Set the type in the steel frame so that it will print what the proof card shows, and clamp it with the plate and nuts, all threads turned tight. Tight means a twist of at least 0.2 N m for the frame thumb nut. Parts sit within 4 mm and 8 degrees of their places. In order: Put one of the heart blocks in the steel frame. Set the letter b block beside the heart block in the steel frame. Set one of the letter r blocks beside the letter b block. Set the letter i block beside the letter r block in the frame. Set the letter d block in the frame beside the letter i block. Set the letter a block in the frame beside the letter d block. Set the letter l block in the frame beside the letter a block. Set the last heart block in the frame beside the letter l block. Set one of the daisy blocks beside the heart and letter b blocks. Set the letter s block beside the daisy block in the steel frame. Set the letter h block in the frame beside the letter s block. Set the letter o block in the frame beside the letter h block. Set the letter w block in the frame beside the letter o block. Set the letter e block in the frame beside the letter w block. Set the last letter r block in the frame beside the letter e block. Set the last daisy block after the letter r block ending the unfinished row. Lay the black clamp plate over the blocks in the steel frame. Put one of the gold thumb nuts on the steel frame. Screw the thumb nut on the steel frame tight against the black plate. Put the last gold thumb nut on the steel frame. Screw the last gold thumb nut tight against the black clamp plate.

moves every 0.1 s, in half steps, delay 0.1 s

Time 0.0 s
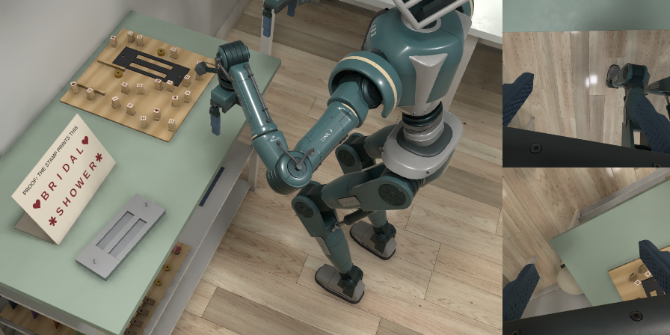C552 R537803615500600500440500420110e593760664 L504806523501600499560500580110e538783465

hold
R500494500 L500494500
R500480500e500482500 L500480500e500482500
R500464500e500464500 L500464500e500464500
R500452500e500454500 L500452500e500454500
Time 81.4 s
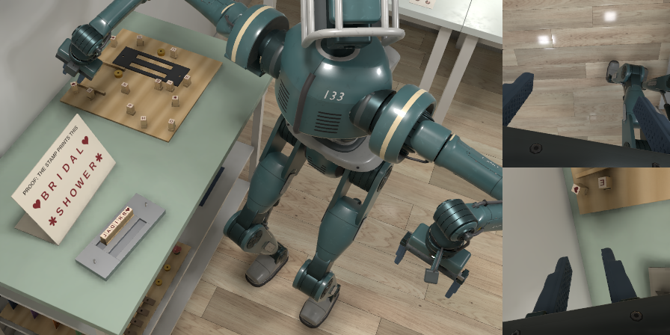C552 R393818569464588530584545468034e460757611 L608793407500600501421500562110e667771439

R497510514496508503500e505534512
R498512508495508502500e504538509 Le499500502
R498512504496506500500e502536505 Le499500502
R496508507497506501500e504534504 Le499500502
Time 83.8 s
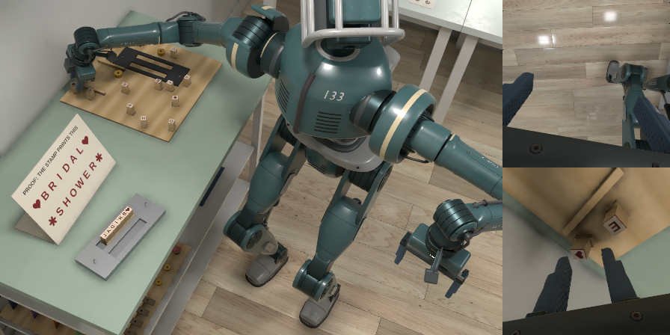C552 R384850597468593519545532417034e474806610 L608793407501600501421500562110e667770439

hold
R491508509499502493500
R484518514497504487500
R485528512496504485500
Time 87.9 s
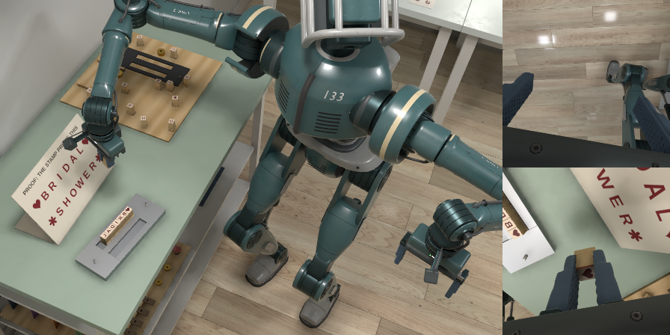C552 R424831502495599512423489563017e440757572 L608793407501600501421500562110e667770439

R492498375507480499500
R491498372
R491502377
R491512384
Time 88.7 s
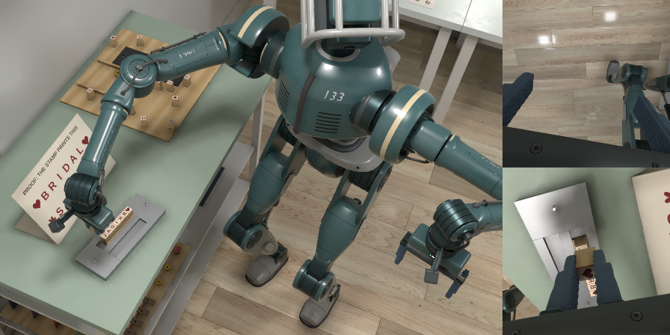C552 R423842458495599516415488552017e449765519 L608793407501600501421500562110e667770439

R498564504
R498540504
R499518502
hold
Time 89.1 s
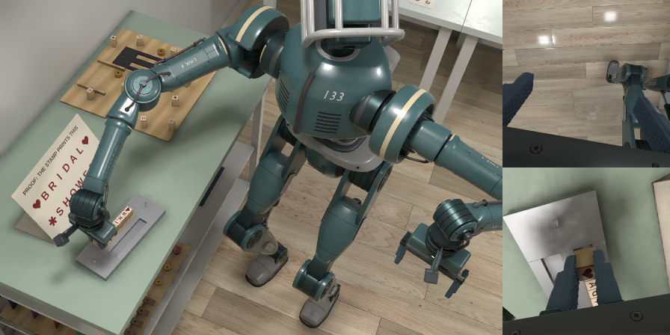C552 R423854457495599516416487552017e451774516 L608793407501600501421500562110e667770439

hold
hold
R499502502
R502504505
R504508506
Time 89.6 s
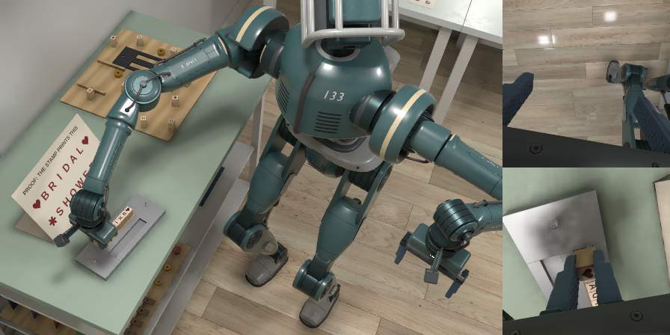C552 R423855458495599515416487552017e451774516 L608793407500600501421500562110e667770439

R504508506500498500500
R504510506
R504510506
R501510503
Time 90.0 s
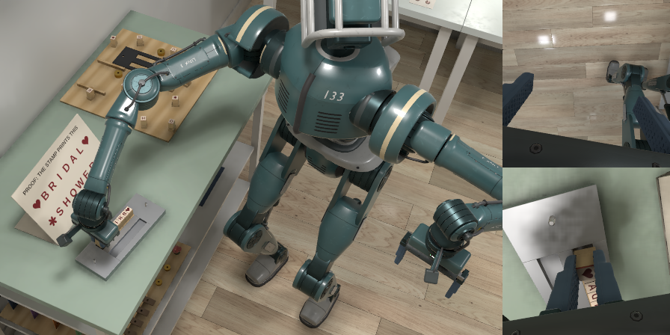C552 R424856459494599515415487551017e450774517 L608793407500600501421500562110e667770439

R502506501500500500500
R504504500
R503504499496500494500
R502506501492500485500
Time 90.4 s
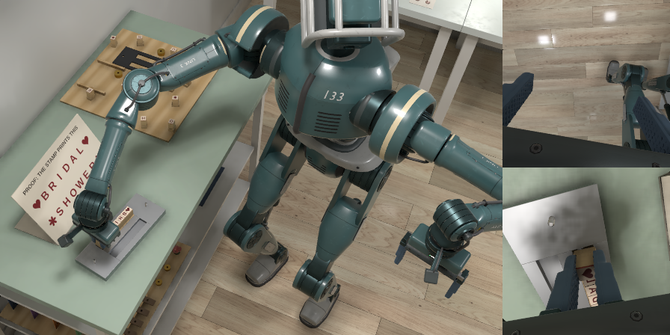C552 R424857459494599515415487551017e450775517 L608793407501600501421500562110e667770439

R499508502490500484500
R497508501491500487500
R497508501
R499508502
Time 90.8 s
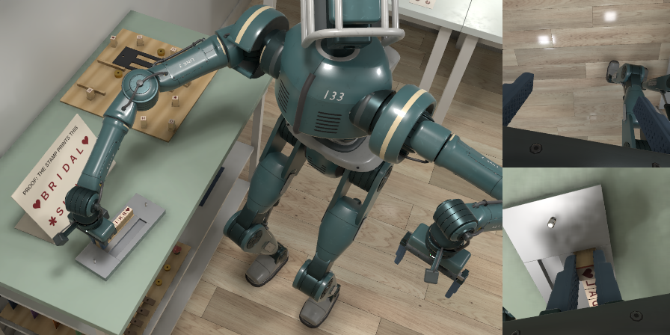C552 R424859459505600509415500552017e449777519 L608793407500600501421500562110e667770439

R499506502500500500500
hold
hold
R500502500500500500513
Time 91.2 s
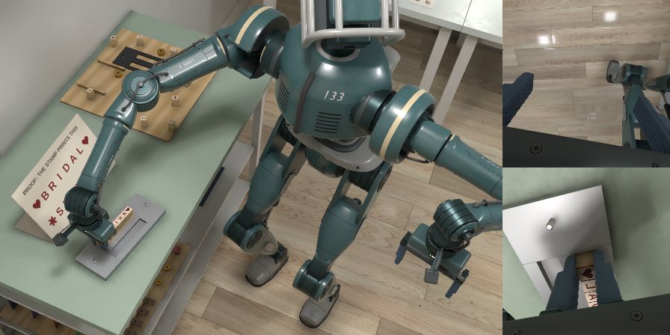C552 R424860459505600508415500552017e449778519 L608793407500600501421500562110e667770439

hold
hold
hold
R500498500
R500482500
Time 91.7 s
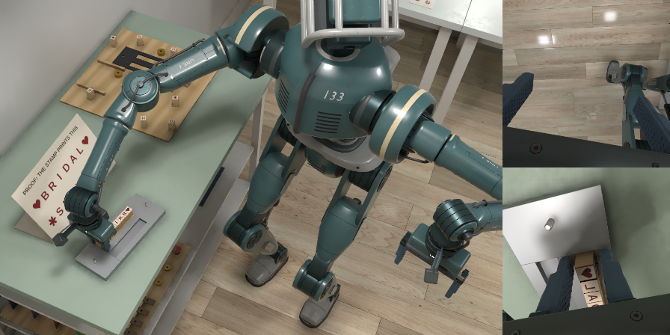C552 R424860459505600508415500552030e449778519 L608793407500600501421500562110e667770439

R501460503
R502444523
R504444554502504501500e464446567
R505460588503508504500
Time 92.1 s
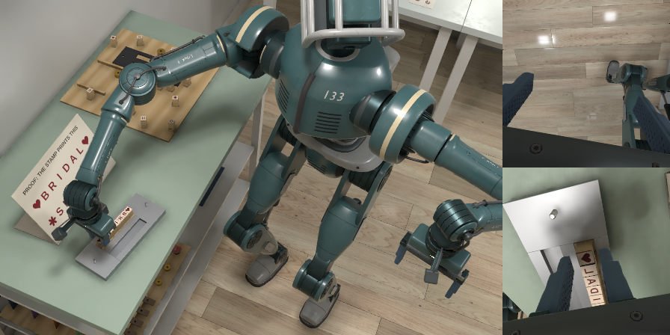C552 R424853461505600508414500552030e446773524 L608793407500600501421500562110e667770439

R508482614502512505500
R508498630500518509500
R508500634501524512500
R508500632501526512500
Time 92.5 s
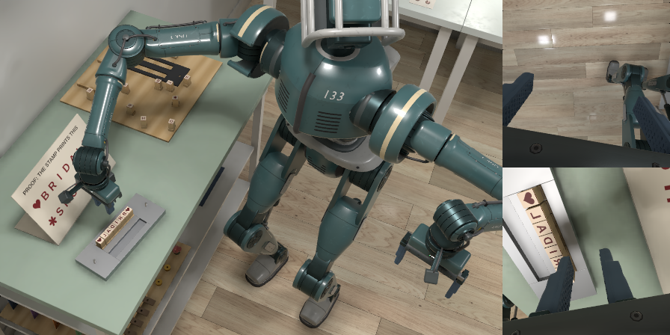C552 R425847483500600509419495559030e439764548 L608793407500600501421500562110e667770439

R508502632501526512500
R506502631500526513500
R508502632500526513500
R506502631497526514500
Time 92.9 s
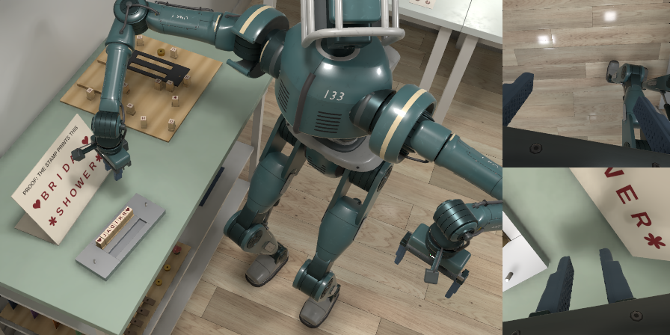C552 R426847511492599509433488573030e440764576 L608793407500600501421500562110e667770439

R504502630497526514500
R498500629497526514500
R496500628497526514500
R493500629496526516500
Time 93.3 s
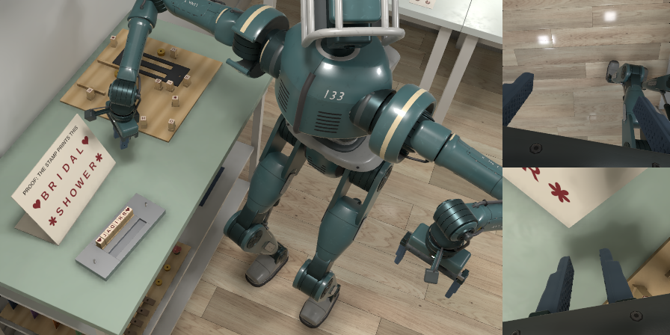C552 R426847539483598509450484585030e453768604 L608793407500600501421500562110e667770439

R489500629495526515500e610524593
R485500627495524515500e614522580
R483500628494524517500e613514564
R480500629492524516500e609506550
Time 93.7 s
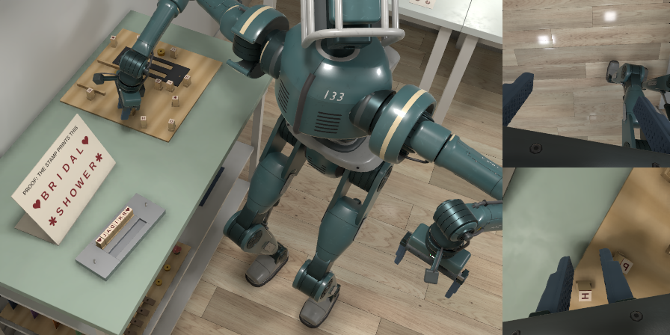C552 R424847567473596509469483593030e476773624 L608793407500600501421500562110e667771439

R475500629492526516500e598508536
R474500628492524516500e586506525
R472500627492524516500e574508517
R472500627490524515500e562508511
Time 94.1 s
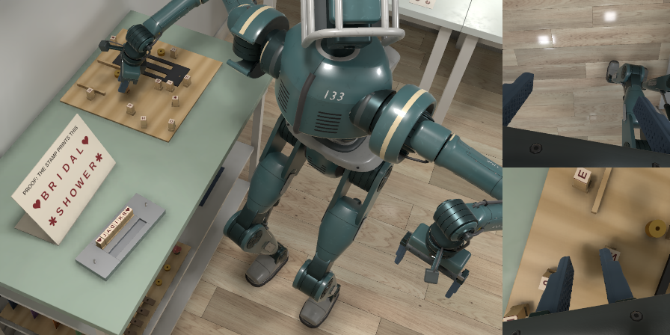C552 R419847595464593508488486598030e498775633 L608793407500600501421500562110e667770439

R470500626489522517500e538478508
R470500630489522517500e515458505
R470502630490520515500e510478503
R472508627491516513500
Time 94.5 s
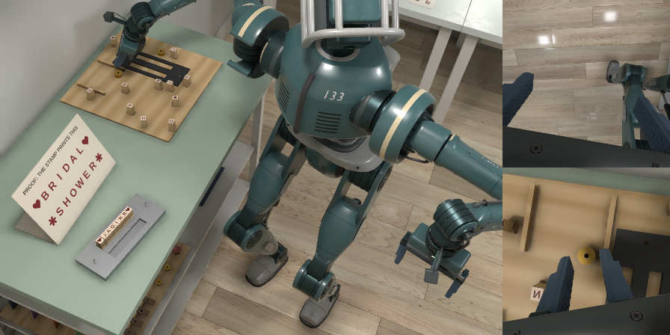C552 R412847622455589508506494600030e506771635 L608793407500600501421500562110e667770439

R475514622495512511500
R478514601496508507500
R484510572
R492506538
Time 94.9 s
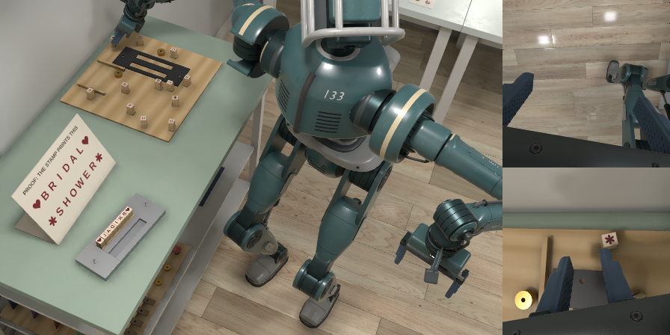C552 R407849648449585508515500599030e506775634 L608793407500600501421500562110e667770439

R497504514
hold
hold
R490508502
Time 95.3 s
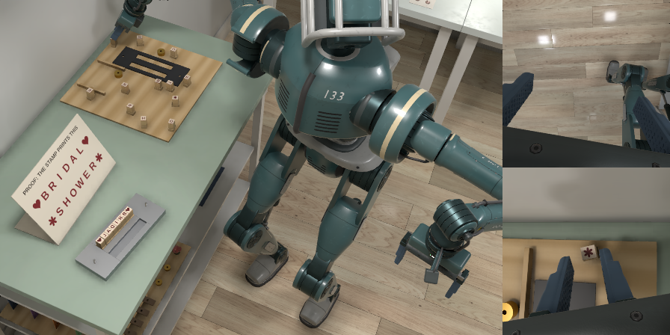C552 R406850653448585508516500599030e504777634 L608793407500600501421500562110e667770439

R482520504
R478530504
R478534504
R480528504
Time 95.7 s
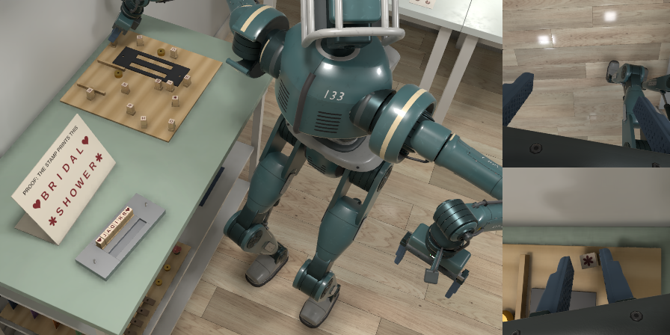C552 R403853654448585508516500599030e500779633 L608793407500600501421500562110e667770439

R487520503500500500470
R495510502
hold
hold
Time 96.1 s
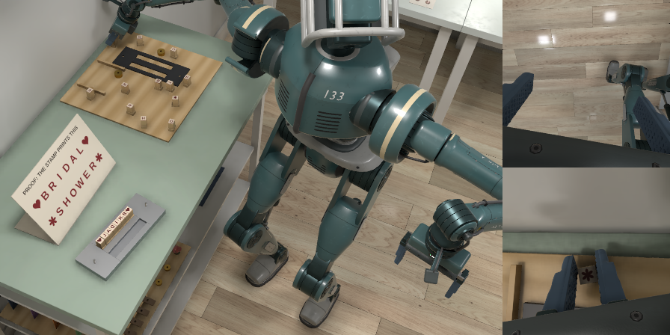C552 R400858655448585508515500599018e496783631 L608793407500600501421500562110e667770439

R500496500
R500478500e512492504
R501456498e512480508
R505436485e523462512
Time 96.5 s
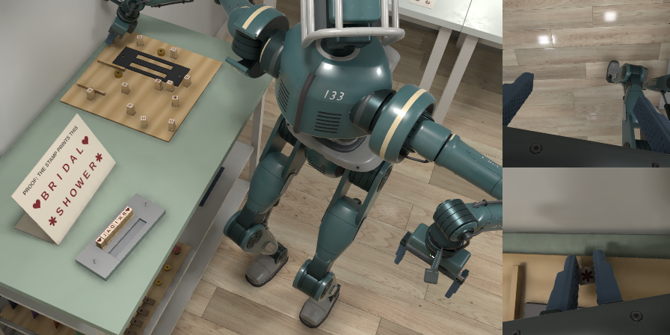C552 R400856655448585508516500599017e497782631 L608793407501600501421500562110e667770439

R509430464e529452513
R518448429502494501500e534454513
R523472397501488503500e531466509
R527490379499482502500e530474506
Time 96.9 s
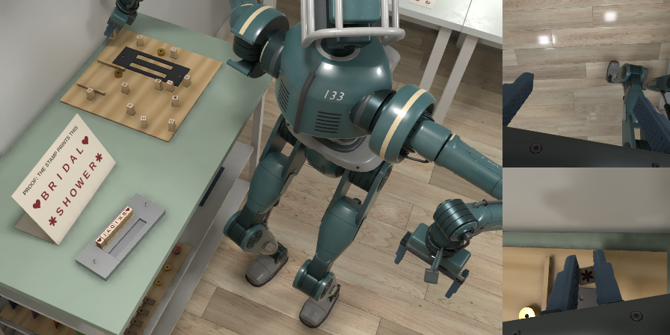C552 R402843646448585508514499599017e502773634 L608793407501600501421500562110e667770439

R528498373499476502500e521484504
R530500370502472501500e513492502
R530500370502472501500e506498501
R529502371501472503500e500504500
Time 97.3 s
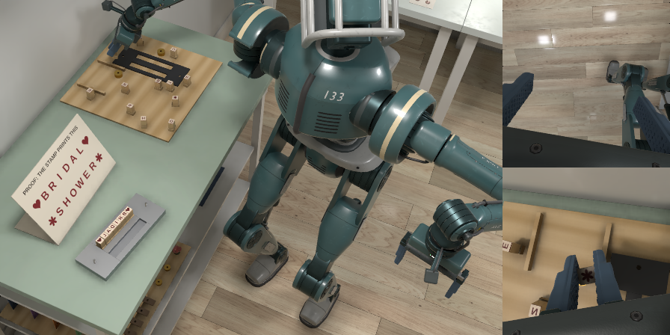C552 R408842620446584500498498600017e507769635 L608793407501600501421500562110e667770439

R529500371501472503500e494512499
R529498371502472501500
R531500372502472501500
R530500374502472501500
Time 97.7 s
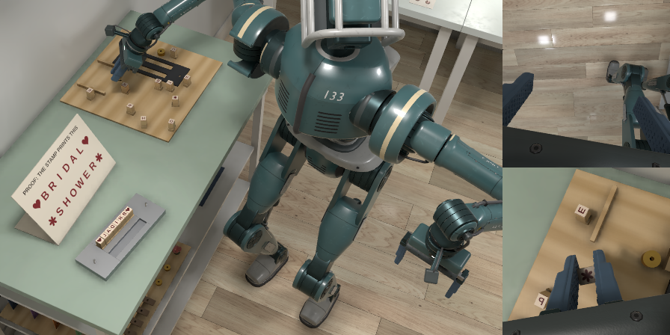C552 R415842592446583491478496597017e505771635 L608793407501600501421500562110e667770439

R531500372502472501500
R531500372502472501500e439522483
R530500374502474501500
R531500377502474501500
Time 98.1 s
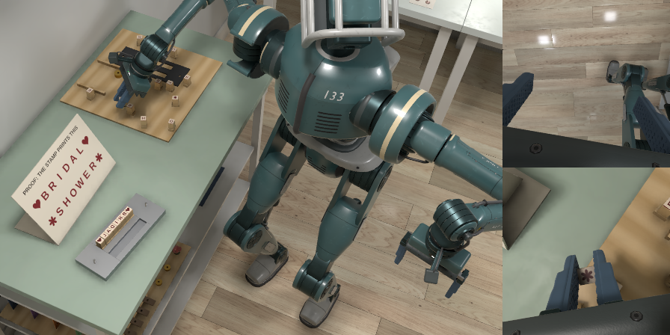C552 R421842565448583481458494591017e495774632 L608793407501600501421500562110e667770439

R532500375504472502500
R531498377504472502500e388482439
R531498377504472500500e377464420
R531500377504472500500e380466401
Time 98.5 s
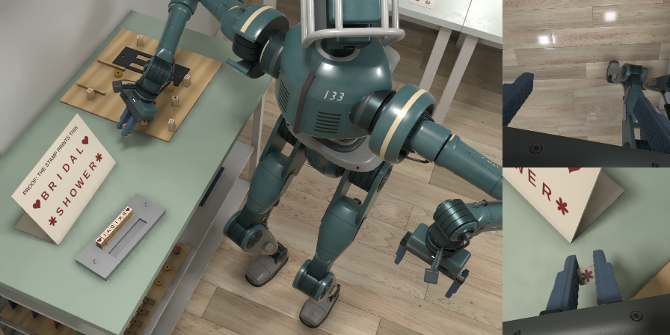C552 R428842538451583473441491581017e474774623 L608793407501600501421500562110e667770439

R531502377504474500500
R531500372504472502500
R530500374504472502500
R532500375503474499500
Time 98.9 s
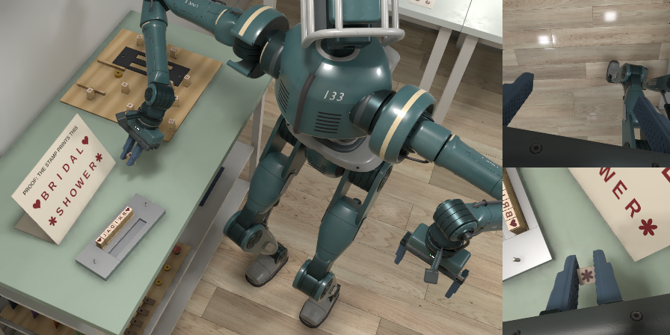C552 R434842511457584467426489567017e450768599 L608793407501600501421500562110e667770439

R531500377503478499500
R531502381502484501500
R528510391502488501500
R523528424
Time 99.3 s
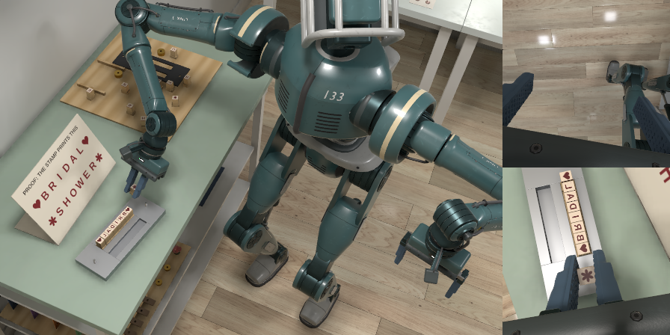C552 R441843484462584462417487554017e439767572 L608793407501600501421500562110e667770439

R516542459
R508542488
R504534502
R502520505
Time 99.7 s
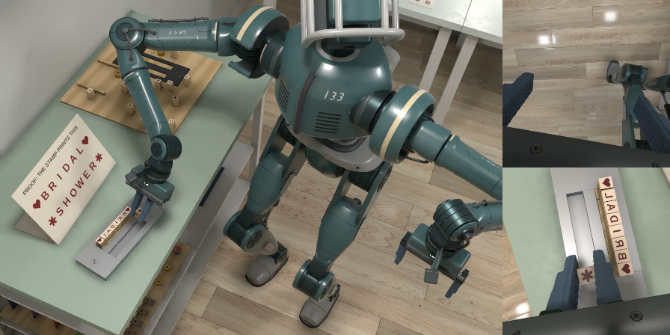C552 R445850473463585461415487552017e438771558 L608793407501600501421500562110e667770439

hold
R500500500
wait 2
R498504499
R498510499
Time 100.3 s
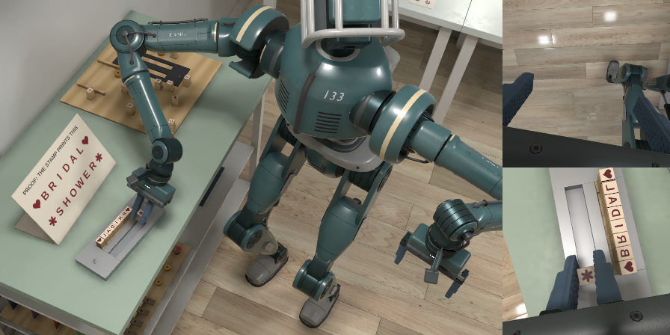C552 R446853474464585461415487552017e438772557 L608793407501600501421500562110e667770439

R497512501
R497510501
R498510499
R500512500
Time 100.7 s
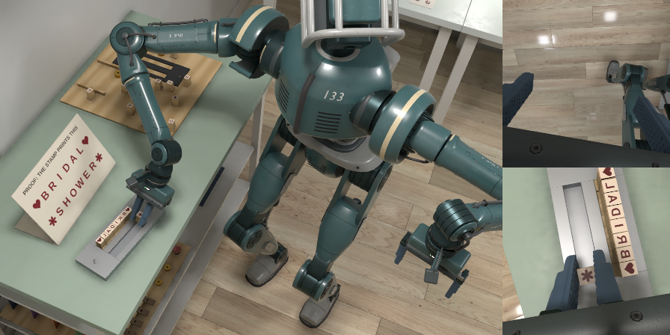C552 R445855474463585461415487552017e438773557 L608793407500600501421500562110e667770439

R500508500
R501504498
R501502498499500497500
R500504500494500490500e500498513
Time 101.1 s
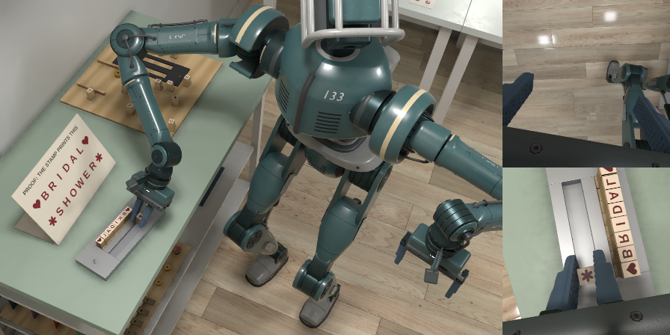C552 R445856474464585461415487552017e439774557 L608793407500600501421500562110e667770439

R499506502490500484500
R500506504489500486500
R502508505494500490500
R501508503
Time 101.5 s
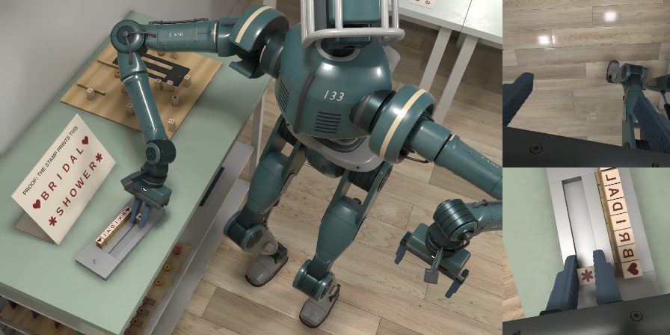C552 R445858474471585456415498552017e439774561 L608793407501600501421500562110e667770439

R500506500
R500504500
hold
hold
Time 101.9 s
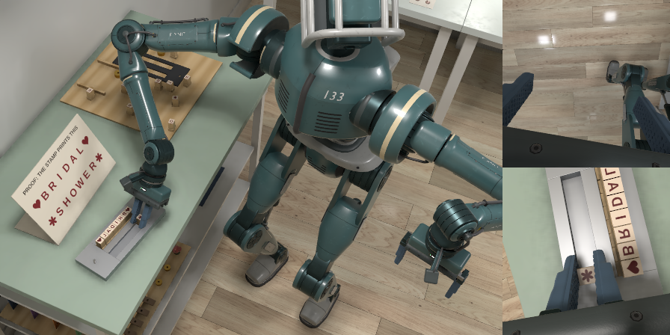C552 R445859474473585456415500552017e439775561 L608793407500600501421500562110e667770439

R500500500500500500513
hold
hold
hold
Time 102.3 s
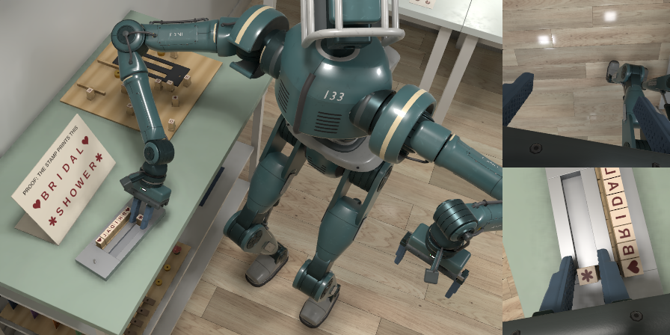C552 R445859474473585456415500552030e439775561 L608793407501600501421500562110e667770439

R500498500
R500482500
R501460503
R499446524e501470538
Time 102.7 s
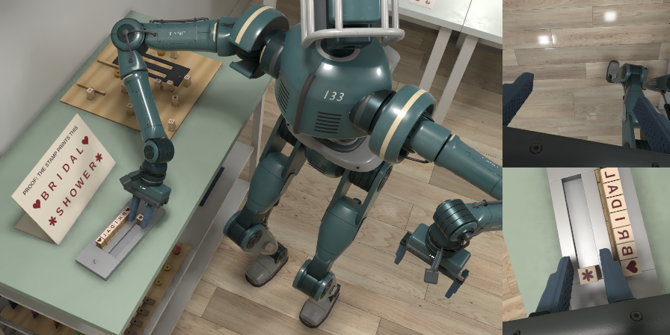C552 R445856474473585456415500552030e439774562 L608793407501600501421500562110e667770439

R494442551500498500500e506466568
R490460587504496500500
R488484613507492499500
R488498626509488500500
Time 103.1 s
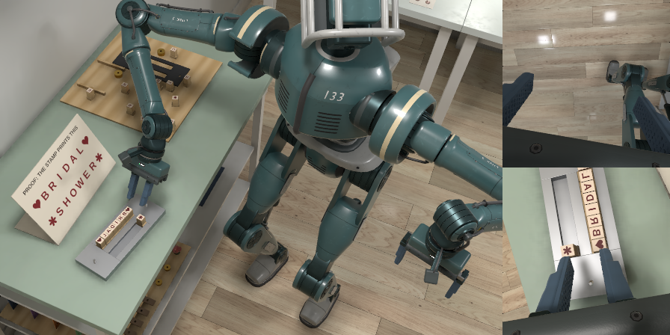C552 R443846488473586457414498550030e440768576 L608793407500600501421500562110e667771439

R490502627511486501500
R490502627513484500500
R487502628513484500500
R485502627513484500500
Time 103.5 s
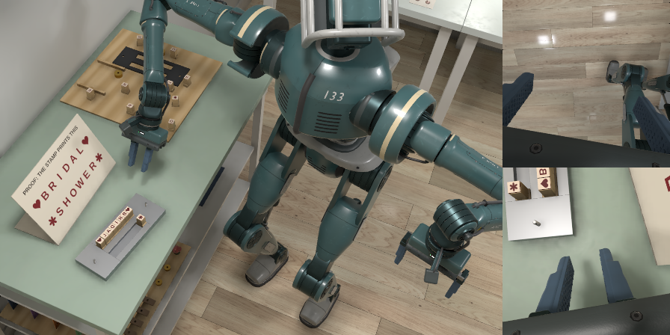C552 R441846516478590461409495540030e454769604 L608793407500600501421500562110e667771439

R487502628514484498500e601502589
R487502628514484498500e598498572
R486502630514484498500e594490558
R485504631514484498500e583482544
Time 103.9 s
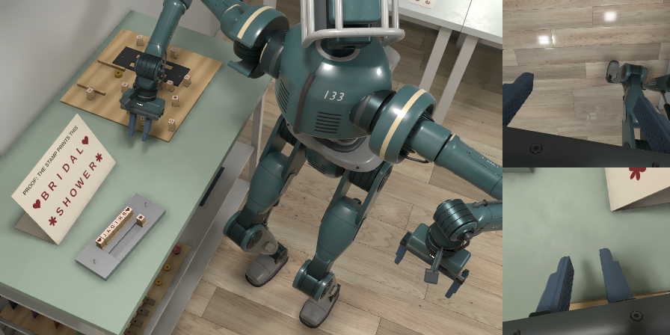C552 R438847544483593468405492529030e475769624 L608793407500600501421500562110e667770439

R486502630514484498500e574480535
R486502630514484498500e564480523 Le502500501
R484502629514484498500e555480519
R485502631515484496500e546488512
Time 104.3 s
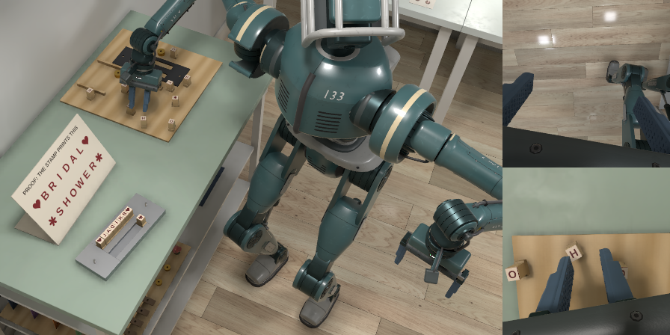C552 R435847572487596476402491517030e492765632 L608793407500600501421500562110e667770439

R486502630515484496500
R486502630515484496500
R485502631515484496500
R487506632514484494500e508500502
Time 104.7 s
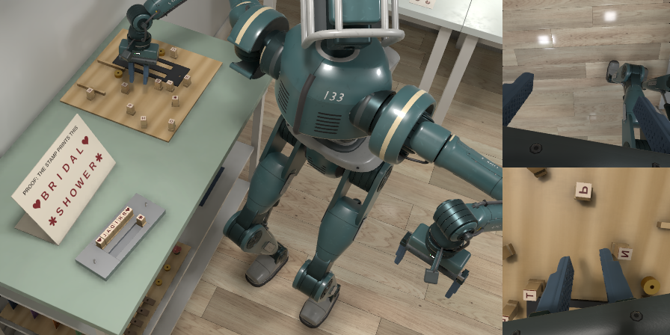C552 R432847600492599485400493505030e500762634 L608793407500600501421500562110e667771439

R487508632514486494500e502506501
R486510630513486496500e494508499
R486512630513486496500e486512497
R484512629513488496500
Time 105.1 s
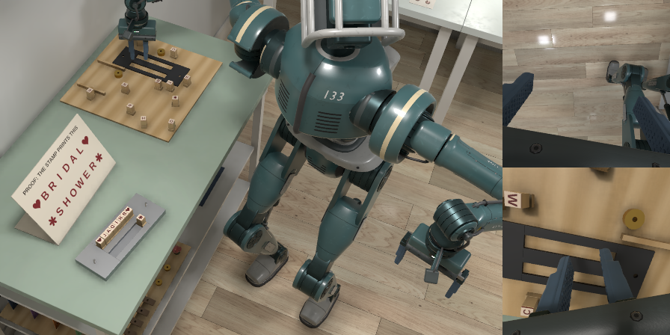C552 R429849628498600494400497494030e500763634 L608793407500600501421500562110e667770439

R485512622511492496500
R488510599
R492506570
R495504538502498501500
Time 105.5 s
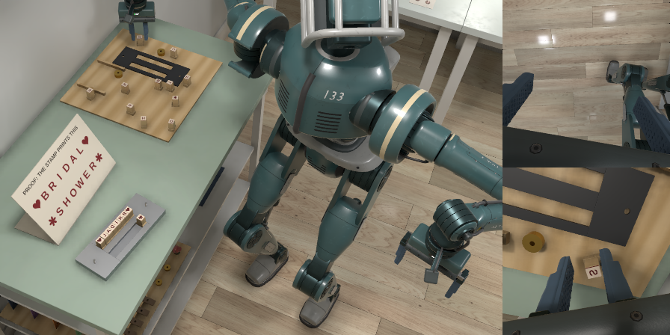C552 R426851651500600499401500490030e495767633 L608793407500600501421500562110e667770439

R497502514
hold
hold
R497516501
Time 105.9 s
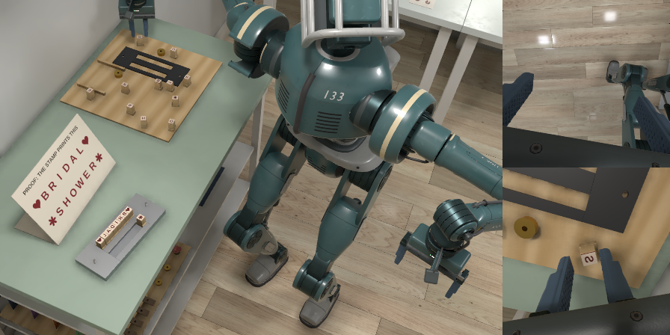C552 R426851655500600500401500489030e493769632 L608793407500600501421500562110e667770439

R495532502
R495538502
R499530502500500500470
R500516500
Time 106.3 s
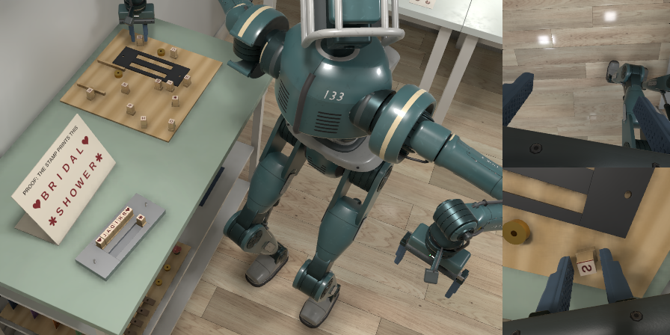C552 R425857655500600500401500489029e491771631 L608793407501600501421500562110e667770439

hold
hold
R500498500
R500478500
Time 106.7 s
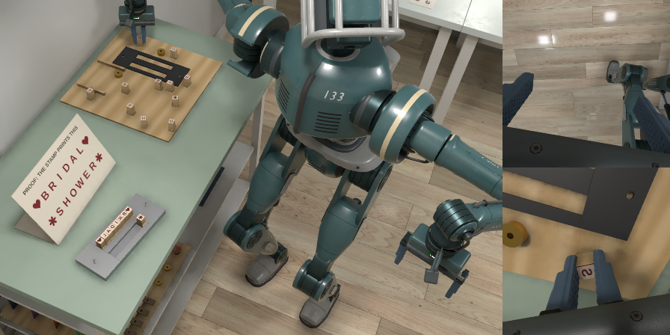C552 R425858655500600500401500489017e490773631 L608793407500600501421500562110e667770439

R501454498e514482507
R503436481500502500500
R505434460
R507452423500504500500
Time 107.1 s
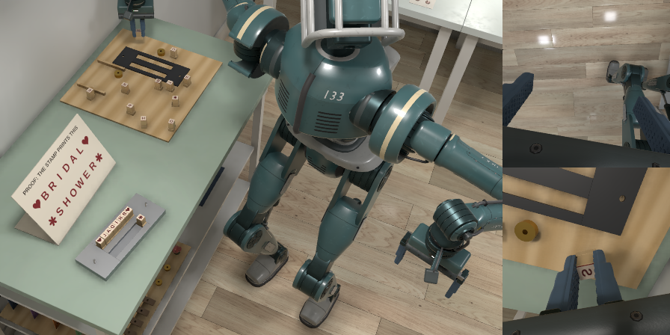C552 R426848652500600500401500490017e493768632 L608793407501600501421500562110e667770439

R509476393500506500500e527464505
R511492376502510501500e519476503
R510498373501514503500
R513500372499516502500
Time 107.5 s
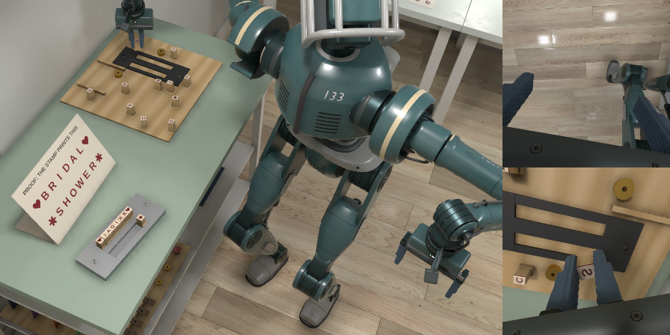C552 R428843629499600502400499495017e498760633 L608793407501600501421500562110e667770439

R513500372499514502500e485488495
R511500371499514502500e472496493
R510498373501516503500e462502490
R510500373501516503500
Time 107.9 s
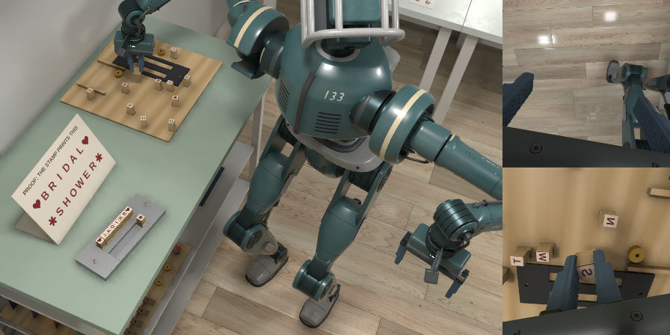C552 R430843602497600502400497506017e495757632 L608793407501600501421500562110e667770439

R512502374501516503500
R512500374499516502500
R512498374499516502500e426522465
R512498374501516503500e421530458
